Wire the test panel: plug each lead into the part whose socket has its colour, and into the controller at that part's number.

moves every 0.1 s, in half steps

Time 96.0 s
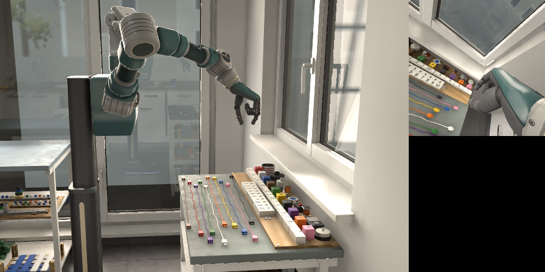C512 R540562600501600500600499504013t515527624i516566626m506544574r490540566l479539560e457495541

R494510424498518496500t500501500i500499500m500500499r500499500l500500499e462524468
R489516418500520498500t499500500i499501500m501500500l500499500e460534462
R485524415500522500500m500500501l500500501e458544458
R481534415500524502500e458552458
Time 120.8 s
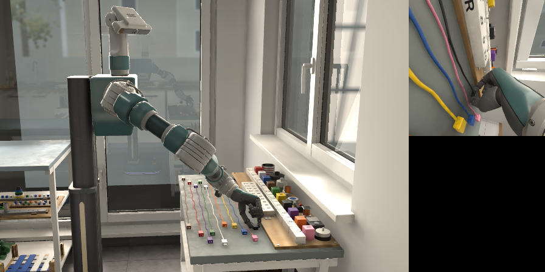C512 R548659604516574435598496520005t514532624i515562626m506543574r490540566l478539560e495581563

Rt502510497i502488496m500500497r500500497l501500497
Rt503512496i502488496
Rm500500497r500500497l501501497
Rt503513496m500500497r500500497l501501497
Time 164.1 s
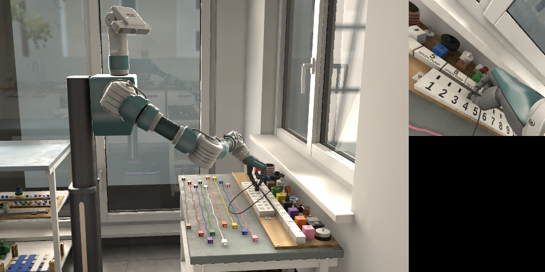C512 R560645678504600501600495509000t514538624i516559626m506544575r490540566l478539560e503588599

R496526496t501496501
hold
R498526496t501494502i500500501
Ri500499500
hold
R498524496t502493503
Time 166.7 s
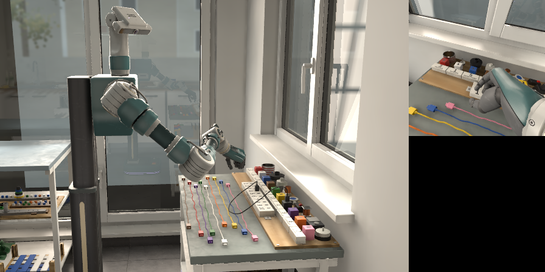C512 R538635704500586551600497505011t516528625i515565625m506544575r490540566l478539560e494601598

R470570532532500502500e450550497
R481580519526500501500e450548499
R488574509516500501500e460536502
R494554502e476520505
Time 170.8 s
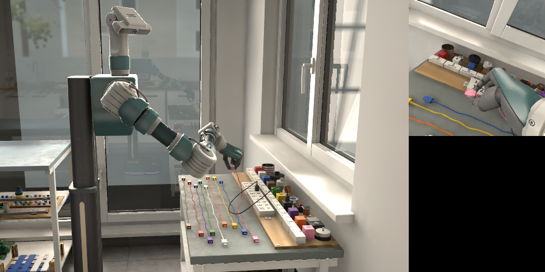C512 R536633699501595532600497506004t517533624i516560625m506545563r490543556l478542551e498596601

R515482439462500498500r500501499e526462493
R517488439462500498500e524464493
R519492439460500498500t501513496i501487495
R521494441460500498500t501511497i501488496
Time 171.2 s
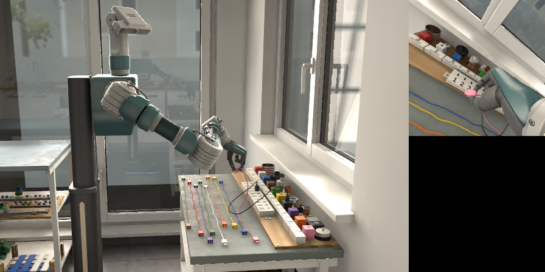C512 R540630684502600504600498507004t517534624i516561626m506545563r490543556l478542551e503588599

R523496441462500498500t501509497i501490497
R525500439462500498500t501506498i501493498
R529502438462500496500r500500501
R535506436462500496500t500507498m500500501r500499501e514470495
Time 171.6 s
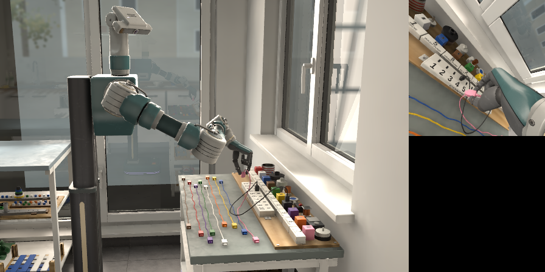C512 R545630670503597476600499508005t518533624i516561625m506545563r490543556l478542551e505583598

R545510435462500498500
R552520435464500498500
R557534445476500499500
R558546457488500499500i501493498
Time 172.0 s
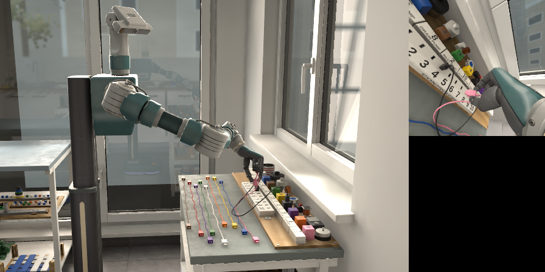C512 R555633656504589455600500509005t518533624i515561625m506545564r490542557l478542551e507579597

R541550476t500508498
R520546493t500510497i501491497
R504528504t501511497i502489497
R500510504t500507498i501493498m500500499r500501499
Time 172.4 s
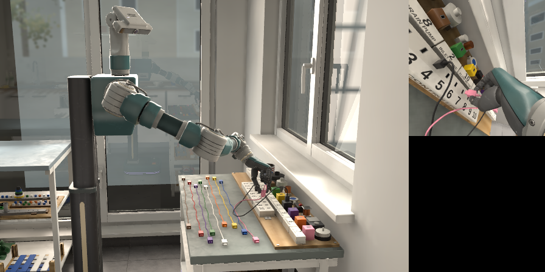C512 R563644651504588452600500509004t518533624i515561625m506545564r490542557l478542551e506582598

Rm500499500
Rr499500500
Rm500500501
hold
R496498502
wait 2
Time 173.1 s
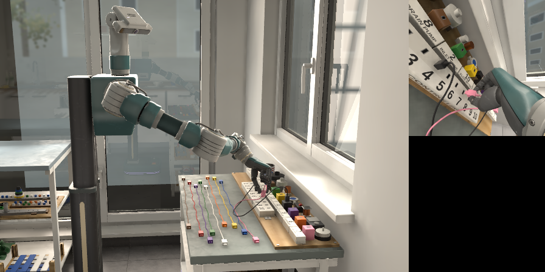C512 R563644652504588452600500509005t518533624i515561626m506545564r489543557l478542551e506582598

hold
R496502506490500499500
R497506510480500497500
R497510512480498497500e504496540
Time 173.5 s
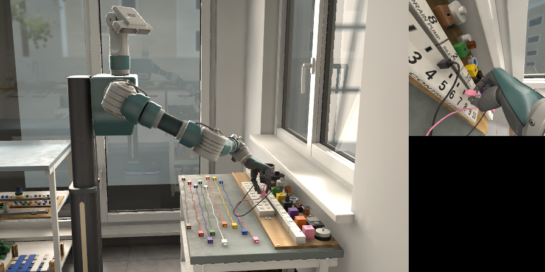C512 R562645652505583445600500509005t518533624i515561626m506545564r489543557l478542551e506582601

R496510508484500497500
R498506502t501506498m500500501r500500501l501499501
hold
Rt501507498
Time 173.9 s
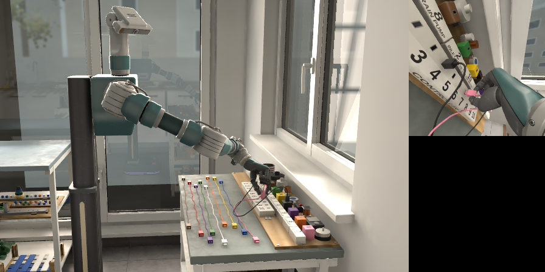C512 R562646653506580441600499509005t518533624i515561625m506545565r490542557l479541552e506582605

R496502502t501509498i501491497
R496502502t501510498i501490497m500500499r500500499l500501499
Rt502511497i502489496
R498502500502500500500t502515495i502485495r500501499
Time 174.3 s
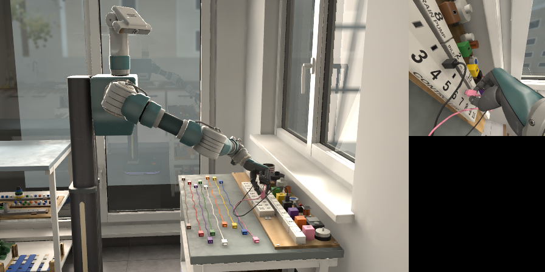C512 R562646653506580441600499509004t518533624i516560625m506545564r490542557l478542552e506582605

R498502502514500501500t502516494i503484494m500500499r500501499
R498502502526498503500i503484494
R498502502534498504500
R496502500536500504500
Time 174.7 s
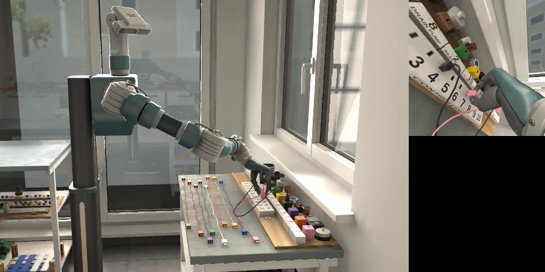C512 R562646653505590457600499509004t517534624i516560625m507545563r490543556l478542551e506583599

R496502500536500504500
R498502500534500504500t499517494i502483494
R498502498534500504500e487506451
R496502498536500504500
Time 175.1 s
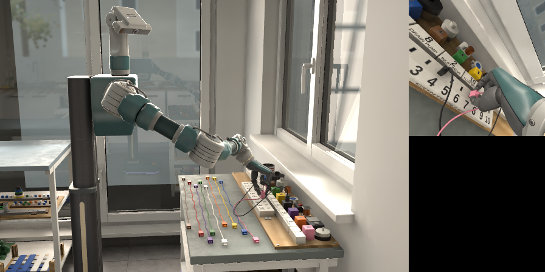C512 R562647654503598481600499509003t515534624i515561625m507545563r490543556l478542551e503585588

R496500498536500502500
R498502498534500502500
R498502500522500503500
R498500500
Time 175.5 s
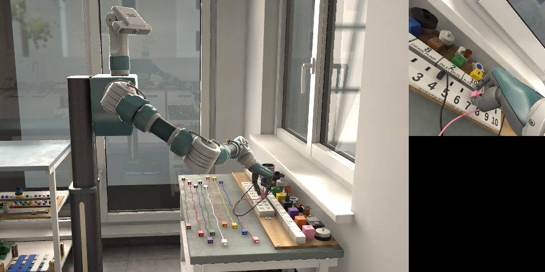C512 R563647654501600500600499508003t514534624i515561625m507545563r490543556l478542551e500587579

hold
hold
hold
hold
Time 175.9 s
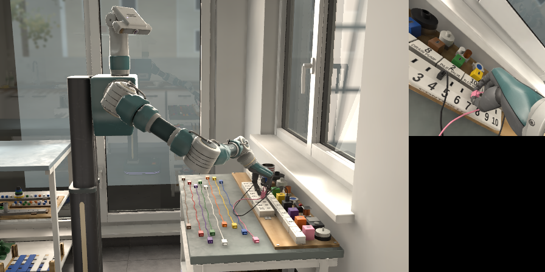C512 R563647654501600500600499508003t514534624i515561625m507545563r490543556l478542551e500587579

R496504500500508498500
R498506498500516498500t503517494i503482493
R498508500500518500500
R498508500500512500500
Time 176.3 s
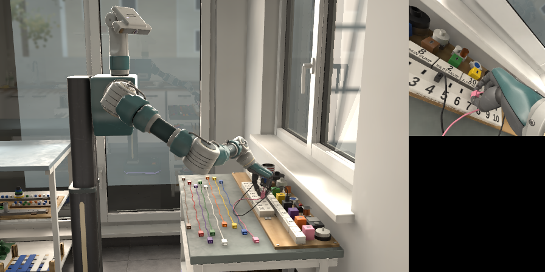C512 R562647653502600500600498498003t514534624i516560625m507545563r490543556l478542551e499588581

R496508500500502500500
R496508500500494500500
R496510500500504500500e500500502
R498510500500516500500
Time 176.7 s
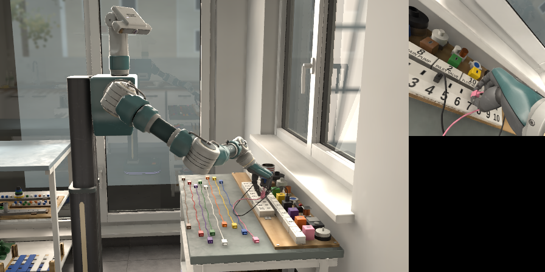C512 R563647653502600500600498498003t514534624i516560625m507545563r490543556l478542551e499588581

R498510500498510500500
R496512500498498500500
R496512498500494500500
R496510498500496500500
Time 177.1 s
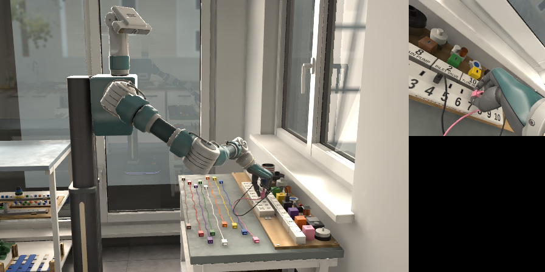C512 R563648653503600500600497496003t514534624i516560625m507545563r490543556l478542551e499588581

hold
hold
hold
R496508498
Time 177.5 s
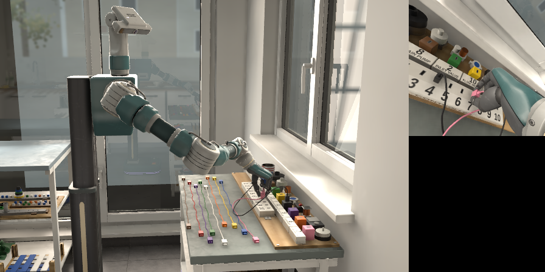C512 R563648653503600500600497497003t514534624i516560625m507545563r490543556l478542551e499588581

R496508498500498500500t503523492i504477491
R494508500500494502500t503524491i504476490
R494510500498496502500
R494512500498504500500
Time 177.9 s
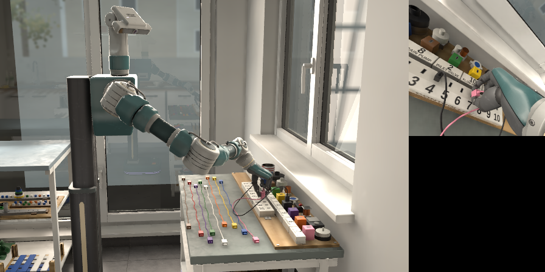C512 R562648653502600500600498499002t512535624i522559625m507545563r490543556l478542551e499588581

R494514500500504500500
R494516500500494500500
R496516498498488502500
R498518498498490502500
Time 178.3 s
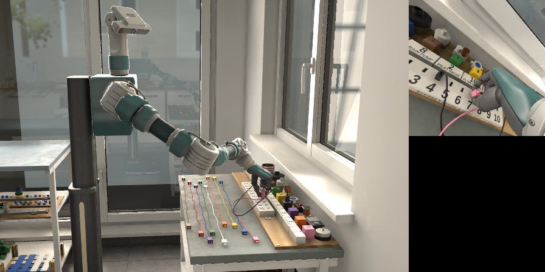C512 R562648653503600500600497502002t512535624i522559625m507545563r490543556l478542551e499588580

R500518498
R498518498500506500500
R498520498500510500500
R496520498
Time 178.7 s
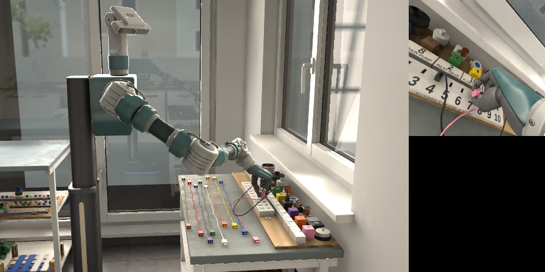C512 R562648653503600500600497499002t512535624i522558625m506545563r490543556l478542551e499589581

R496520498498502502500
hold
hold
hold
R498510500498496502500t506522492i498479491
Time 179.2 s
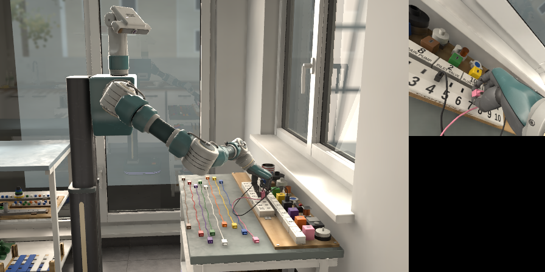C512 R562648653503600500600497499002t512535623i522558625m506545563r490543556l478542551e499589581

R498502502498492502500t505518494i497483493
R498500502500490500500t505515495i496486494
R496502500502492500500t505513496i497487495
R496502496504496500500t504513497i500488496
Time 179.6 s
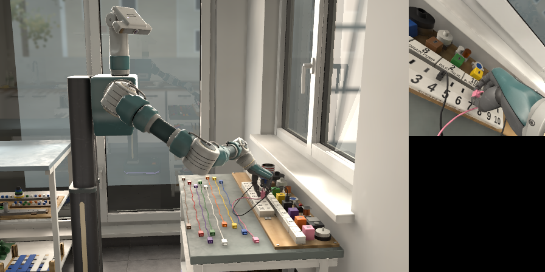C512 R562648654502600501600498504003t513534624i516560625m507545563r490543556l478542551e499588580

R496502496508502502500t503512497i501488497
R498502496510506501500t503511497i502489497
R498504496510508501500
R498504498506508502500e498500496
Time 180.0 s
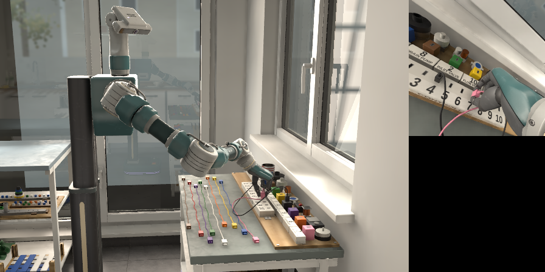C512 R563648653502600508600498500004t514534624i516561626m507545563r490543556l478542551e497589577

R496504500502506502500
hold
Rt502510497i501489496
Ri501489497
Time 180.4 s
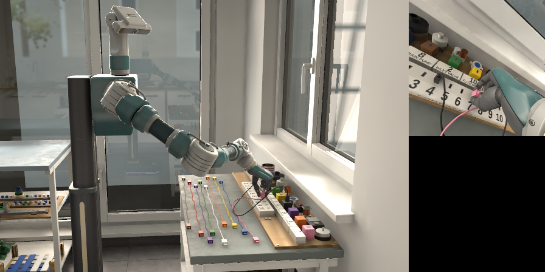C512 R563648653502600508600499498004t514534624i516561626m507545563r490543556l478542551e498588577

hold
Rt502512497i502487496
R496508500500498498500t502520493i503479492m500500501r500499501
R494512498500496498500t503526490i504473488
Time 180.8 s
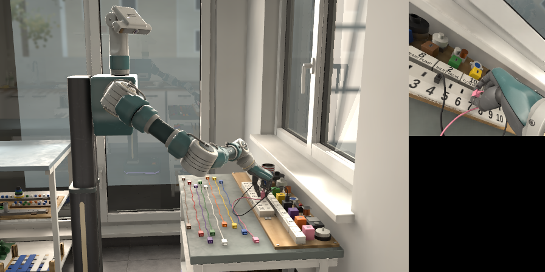C512 R563648653502600508600498499003t514534624i516561626m507545563r490543556l478542551e497589577

R494514498500500500500r500500499
R494514498500506500500r500501499
R496514498498500500500
R496516498498492500500m500500499
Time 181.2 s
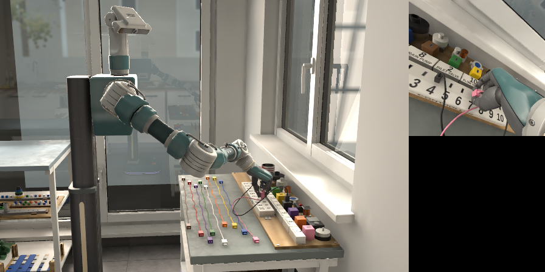C512 R562648653503600509600497500002t512535624i519560626m507545563r490543556l478542551e497589577

R498516496498488500500
R500518496498490502500
R500518498498500502500
R498520498500510502500
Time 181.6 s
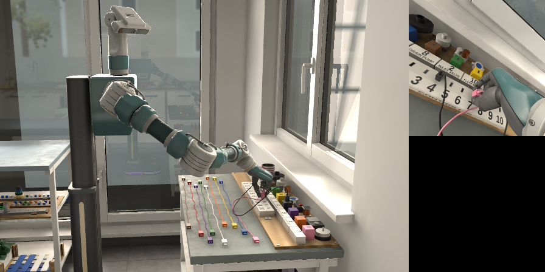C512 R562648653503600509600497503002t512535624i519559626m507545562r490543556l478542551e497589576

R498520498500510500500
R496522496
hold
hold
R498510500498498502500t505523491i501477490
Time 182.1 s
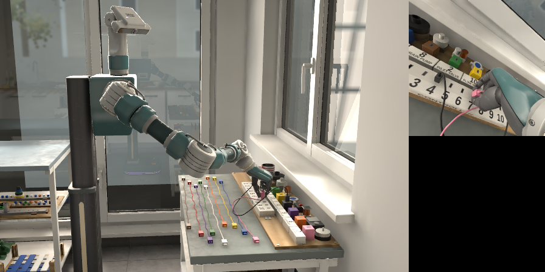C512 R562649653504599509600496500002t512535624i519559626m507545562r490543556l478542551e497590577

R498502502498494502500t505519493i500481492
R498500502498490502500t504516495i500483494
R496502500500490500500t505515495i502486495
R496502498502496500500t504514496i502487496
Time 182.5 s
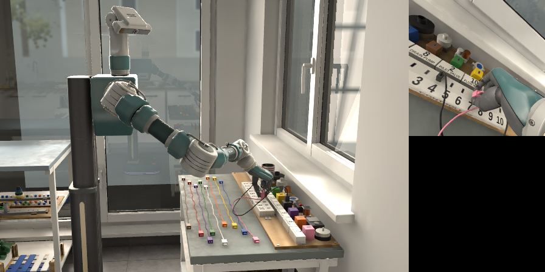C512 R562648653502600509600497505004t512534624i516560625m507545562r490543556l478542551e497589576

R496502498504502500500t504513496i502488496
R498502500506506502500t503512496
R498502500506508502500t503511497i502489497
R496502500504508500500
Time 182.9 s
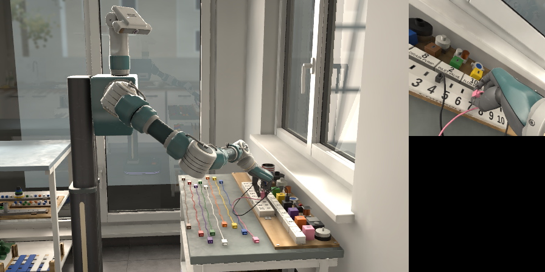C512 R563648653502599513600498502004t513533624i516560626m507545562r490543556l478542551e496589575

R496502500502506500500
Rt503510497
hold
hold
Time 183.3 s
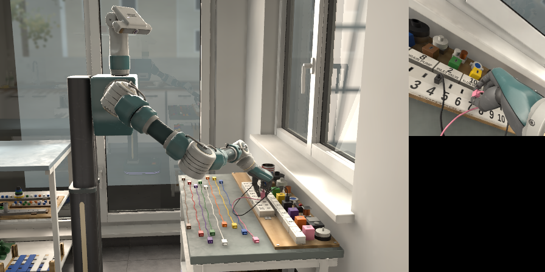C512 R562648653502599514600498499004t513534624i516560626m507545562r490543556l478542551e496590575

R496508502500502500500t503516495i502483494m500500502r500500501
R496512502500504498500t504525491i504475490e500502504
R494514500500502498500t504526490i504474489m500500501
R494516498498498500500r500500499
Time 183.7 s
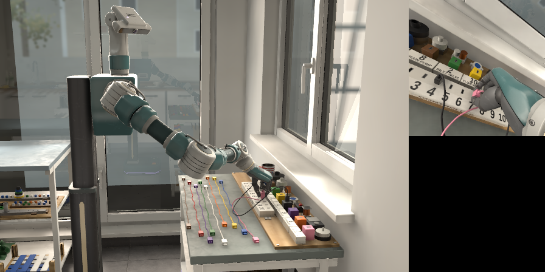C512 R562648653504599514600496498003t513535624i515560626m507545563r490543557l478542551e496590575

R496516498498504502500t505526490
R496516498500514502500i505474488
R498518498500518500500
R498518498498516500500
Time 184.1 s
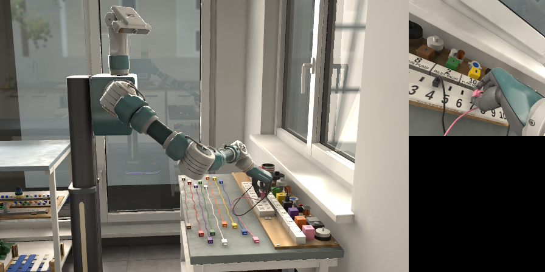C512 R562649653505599514600496491003t513534624i516559625m507545563r490543556l478542551e496591577

R498520498498506502500
R498520498498496502500
R498520496498490502500
R496522496498490500500
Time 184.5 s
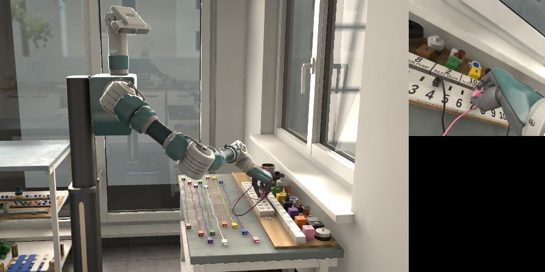C512 R563649653505599514600496493003t513534624i516559625m507545563r490543556l478542551e496591577

hold
hold
R496522496498492502500t506530487i506471486
R494522496498486502500t506535483i507466482
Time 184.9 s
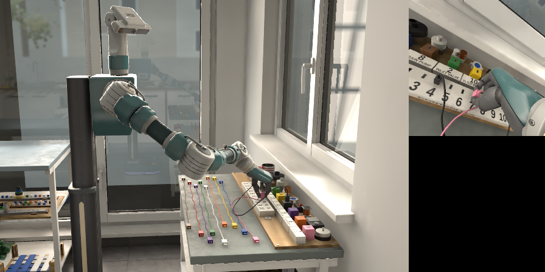C512 R563649653505599514600495498003t513534624i516559625m507545563r490543556l478542551e495591576

R496522496498494502500t506536483
R496522496498506502500i507465481m500501500
R496524496498510502500
hold
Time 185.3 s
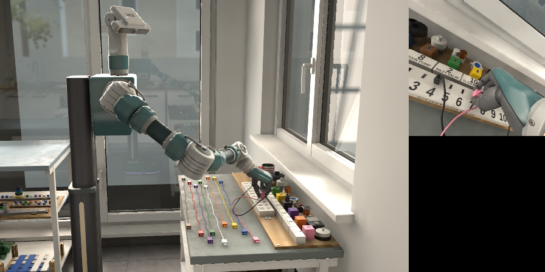C512 R562649653505599514600495496003t513535624i516559625m507545563r490543556l478542551e495591576

R496526496
R496526496498498502500
hold
R496526494
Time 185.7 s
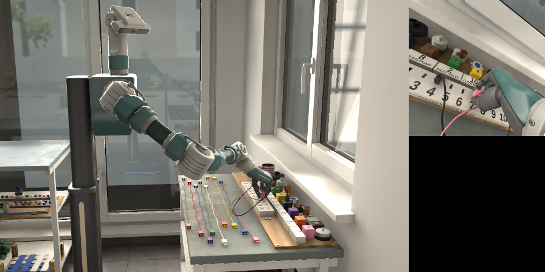C512 R562649653505599514600495497003t512535624i516559625m507545563r490543556l478542551e495591576

hold
hold
R496526494498510502500t508538480i507463479
R494528494498516502500t508539479i507462478
R494528494498508502500
